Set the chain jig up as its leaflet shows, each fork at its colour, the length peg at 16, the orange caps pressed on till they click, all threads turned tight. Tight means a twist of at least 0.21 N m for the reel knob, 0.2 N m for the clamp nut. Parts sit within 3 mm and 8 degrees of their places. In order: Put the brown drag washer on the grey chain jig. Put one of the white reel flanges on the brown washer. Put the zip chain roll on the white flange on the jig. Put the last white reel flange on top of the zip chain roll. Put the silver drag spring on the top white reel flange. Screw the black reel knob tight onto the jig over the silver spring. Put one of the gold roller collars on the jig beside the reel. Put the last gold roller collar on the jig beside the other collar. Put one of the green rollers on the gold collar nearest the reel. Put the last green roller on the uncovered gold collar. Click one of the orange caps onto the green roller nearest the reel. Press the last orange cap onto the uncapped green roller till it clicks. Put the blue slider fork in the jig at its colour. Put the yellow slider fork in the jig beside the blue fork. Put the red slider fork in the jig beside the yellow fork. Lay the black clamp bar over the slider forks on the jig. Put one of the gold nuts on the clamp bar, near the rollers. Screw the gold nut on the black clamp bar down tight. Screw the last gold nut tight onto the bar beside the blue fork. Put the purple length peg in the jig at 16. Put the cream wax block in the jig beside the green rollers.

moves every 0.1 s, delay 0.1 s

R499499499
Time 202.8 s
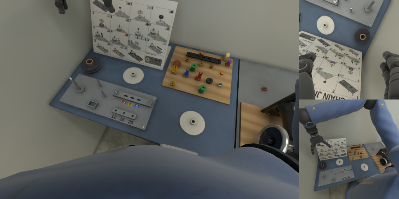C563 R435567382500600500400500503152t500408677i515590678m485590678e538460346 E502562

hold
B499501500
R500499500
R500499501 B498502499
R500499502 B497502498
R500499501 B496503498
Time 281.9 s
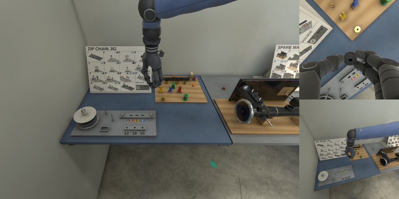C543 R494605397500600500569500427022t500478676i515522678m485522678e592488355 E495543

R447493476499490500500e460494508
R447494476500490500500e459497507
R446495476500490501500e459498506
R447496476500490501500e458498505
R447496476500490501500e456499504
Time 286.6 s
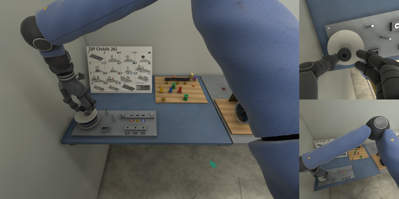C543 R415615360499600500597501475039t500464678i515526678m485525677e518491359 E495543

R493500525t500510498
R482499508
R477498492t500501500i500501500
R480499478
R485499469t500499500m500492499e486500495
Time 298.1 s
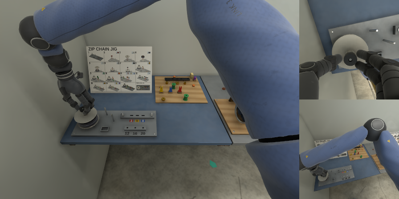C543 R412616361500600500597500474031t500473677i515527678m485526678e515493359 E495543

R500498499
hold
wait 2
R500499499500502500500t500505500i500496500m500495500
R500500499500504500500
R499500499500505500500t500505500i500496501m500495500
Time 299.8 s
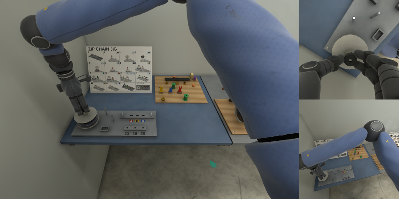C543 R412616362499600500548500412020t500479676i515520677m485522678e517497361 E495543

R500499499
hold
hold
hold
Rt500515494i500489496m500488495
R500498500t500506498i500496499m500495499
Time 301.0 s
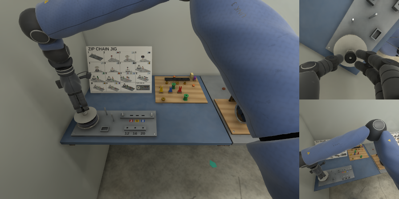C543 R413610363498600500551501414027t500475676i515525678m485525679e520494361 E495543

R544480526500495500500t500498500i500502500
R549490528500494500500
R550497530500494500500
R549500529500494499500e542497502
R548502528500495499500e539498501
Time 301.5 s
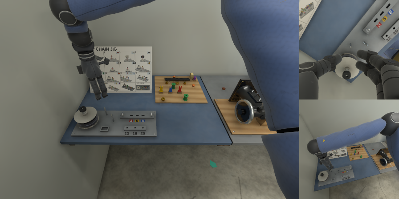C543 R434602376498600500559501419033t500471676i515527678m485527678e541487361 E495543

R548503528500495499500e539500501
R549505528500494499500e539503501
R549507529500494499500e537504500
R548508528501494500500e536505499
R548508528501495500500e535505498
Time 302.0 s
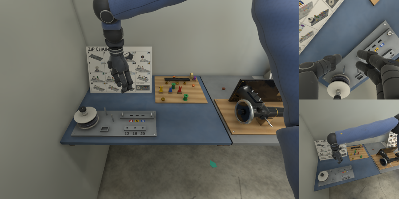C543 R460605391498600499567500426034t500471676i515527678m485527678e562487361 E495543

R548508528500495499500
R548508528500495499500
R547510528501494499500
R548510528501494500500
R548510528501494500500e526507497
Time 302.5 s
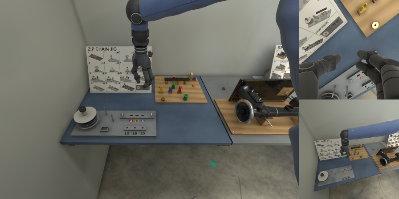C543 R486610406498600499574501433034t500471676i515527678m485527678e580489359 E495543

R548511528501495499500e523506497
R546511528501495499500e521507497
R547512528500495499500e521510498
R548512528500494500500e519510498
R548513527501494500500e522519501
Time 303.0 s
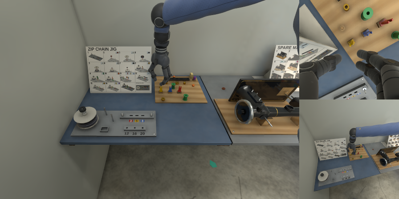C543 R511616422498600499581501441034t500471676i515527678m485527678e593493357 E495543

R547513527501495499500e523526503
R547514527501495499500
R547515528501495499500
R546515527501495499500e514521502
R545515527501495500500e515528504
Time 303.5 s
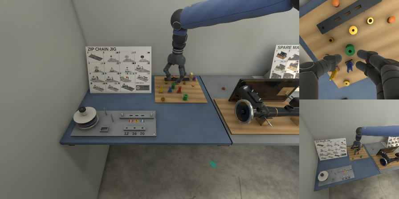C543 R536624436498600499586501449034t500471676i515527678m485527678e603502357 E495543

R544517525501495500500
R535516520501496499500
R523512513501497499500
R510506506
hold
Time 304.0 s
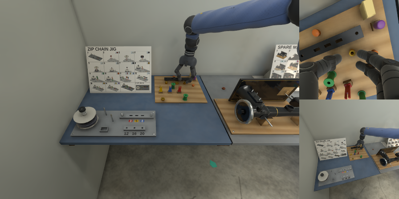C543 R556633448498600499590501457034t500471676i515527678m485527678e608511358 E495543

hold
hold
hold
hold
R498498499
hold
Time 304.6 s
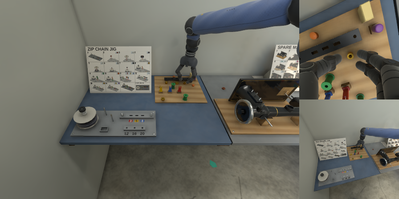C543 R557634449499600500590501457034t500471676i515527678m485527678e609511358 E495543

R498498499
hold
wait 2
R499501499t500505500i500496500m500496500
R499505499
R499507498t500505500i500496500m500496500
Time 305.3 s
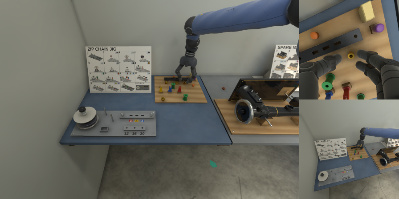C543 R556634449499600500590501457032t500472676i515527678m485527678e609511358 E495543

R499506498t500501500i500499500m500499500
R499504499t500504498i500497499m500497499
R500503499t500501500i500497500m500497500e500512504
R500502499t500503499e503515503
R500502499t500508498i500494499m500494499e503515503
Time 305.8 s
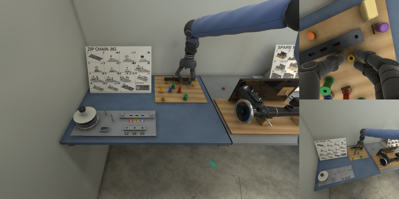C543 R556638449499600500590501457021t500478675i515522677m485522677e609514359 E495543

Rt500499501i500500501m500500501e500510503
Rt500501500i500498499m500498499
Rt500496502i500503501m500502501
hold
R499498499t500502501i500498501m500498501
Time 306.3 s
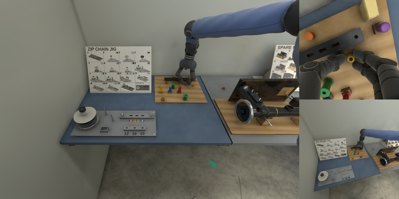C543 R556639449499600500590501457017t500480676i515519677m485519678e610517359 E495543

Rt500504500i500496500m500496500
Rt500505500i500495500m500495500
Rt500505500i500495500m500495500
Rt500504500i500495500m500495500
Rt500499500i500499500m500495500
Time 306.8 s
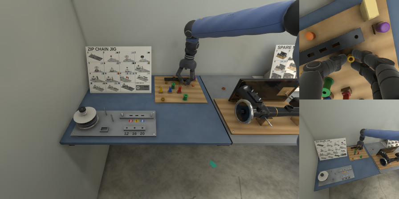C543 R556638449499600500590501457008t500485677i515515678m485514678e610517359 E495543

Rt500499500i500501500m500494500
Rm500494500
Rt500503499i500498499m500498499
Rt500507498i500495499m500497498
R499498499t500508497i500494498m500496497
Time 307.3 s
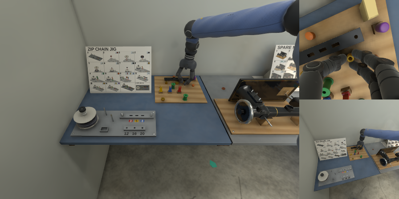C543 R556638449499600500590501457007t500484677i515515678m485511679e610517359 E495543

R498492498
R495485497500501500500i500495498
R484476491500503500500
R472473483499506500500
R461474476499508500500
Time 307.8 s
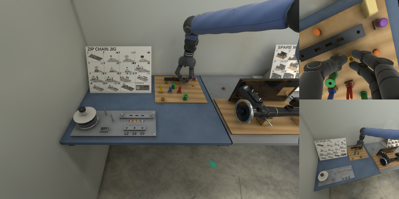C543 R552632447498600500589501454004t500486676i515513678m485511678e610514358 E495543

R455478472499510500500
R452482471499511500500
R451486471499511500500e483493505
R450488470499510500500e477483504
R450489469499510500500e474483505
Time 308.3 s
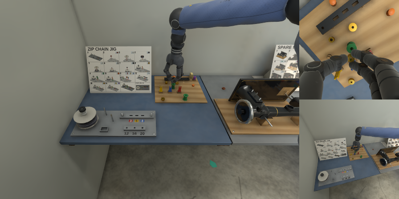C543 R529623433498600499579501439004t500486676i515513678m485511678e606509358 E495543

R450489470499511500500
R450492470499511500500
R450493470499511500500e472493507
R450493470499511500500e467485505
R450493469499511500500e468489505
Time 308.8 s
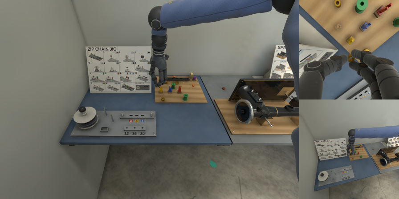C543 R503619417499600498565499424004t500486676i515513678m485511678e593502361 E495543

R450494469499511500500e470499508
R450496469499510500500e470504509
R450497470499510500500e468505509
R450497470499511500500e466502507
R449497469499511500500e460492503
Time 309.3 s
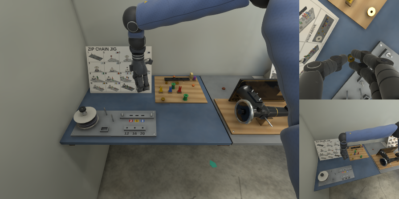C543 R478617402500600497549498413004t500486676i515513678m485511678e577499364 E495543

R449498469499511500500e458490501
R449498469499511500500e460498503
R451500470499511500500e462507505
R451502470499510500500e461510505
R451504470499510500500e460511504
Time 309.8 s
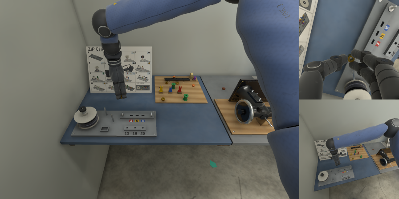C543 R452617386500600496531496405004t500486676i515513678m485511678e555497366 E495543

R452506471499510500500
R463509476500508500500
R475510484500505500500
R488506492500503500500
hold
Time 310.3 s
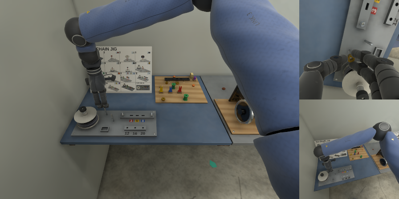C543 R433621375500600495517495402004t500486676i515513678m485511678e538502367 E495543

R499499499500500501500
R499499499
hold
R499499499501500499500
R499499499502500498500
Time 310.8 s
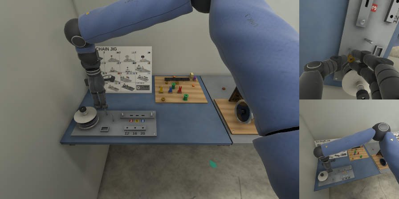C543 R433622375500600495517495402004t500486676i515513678m485511678e537503368 E495543

R498500498
R498502498501500499500
R499506499
R500510499
R500516499
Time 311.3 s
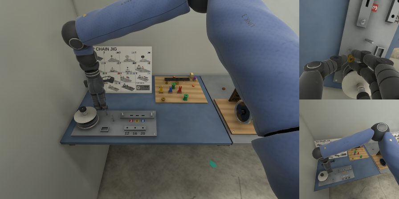C543 R433624375502600497517497401004t500486676i515513678m485511678e534503367 E495543

R499520499
R499523499
R499523499
R499519499t500504499i500497499m500497499e495512503
R499514499
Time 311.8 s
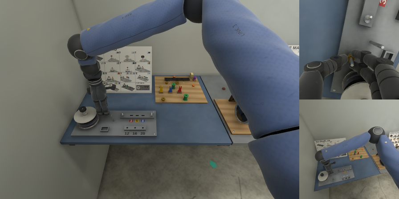C543 R433635375502600497517496401004t500486676i515513678m485510678e533510370 E495543

R499507499
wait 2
Rm500497499
R499498499t500501499i500499499m500500499
Rt500496500i500503500m500506500
R499495499t500493500i500506500m500509500
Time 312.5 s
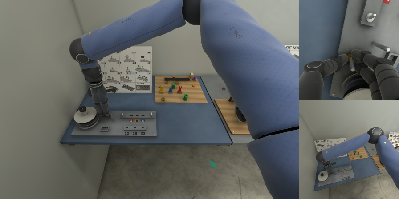C543 R433637375501600497517497401005t500486676i515514678m485511678e532511370 E495543

R499485499t500493500i500506500m500509500
R499472499i500505500
R501457499i500502500m500502500
R504448500500502500500e509467489
R515449505500505500500e515455484
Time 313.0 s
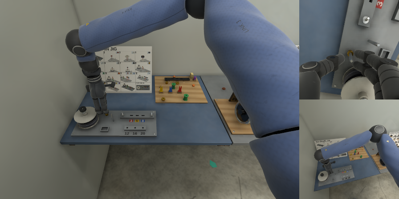C543 R433627375501600497517497401020t500478676i515521678m485521677e535505368 E495543

R527455509500509499500e525459485
R539466514500513499500e538476492
R546476517500516500500e545490497
R550485521499518500500e547497499
R550490522500518499500e542491494
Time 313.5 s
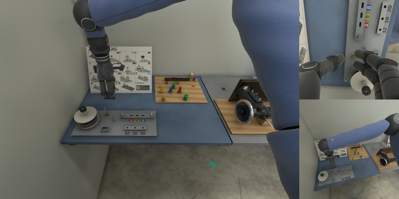C543 R448607381501600498498498400021t500478676i515521678m485521678e551489363 E495543

R549495524500518499500e536487490
R548497526500518499500e536493492
R548500528500519499500e537504497
R547503530501519499500e535510500
R545506532501519499500e531513501
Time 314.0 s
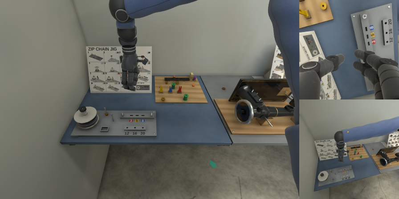C543 R474604394500600497466497406021t500478676i515521678m485521678e572485359 E495543

R544507534501519499500e528514501
R542509535501518499500e524514501
R539510536501518499500e520515502
R538512537501518499500e516517504
R536513539501518499500e513518504
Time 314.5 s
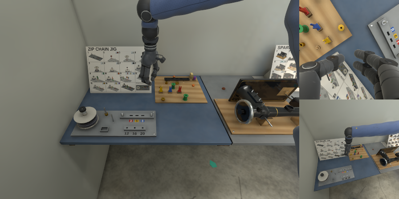C543 R497609412500600498436498423021t500478676i515521678m485521678e587492359 E495543

R535515540502518499500e511519505
R532517540502518500500e506521507
R531519541501517500500
R529522541501516499500
R525526540502515499500
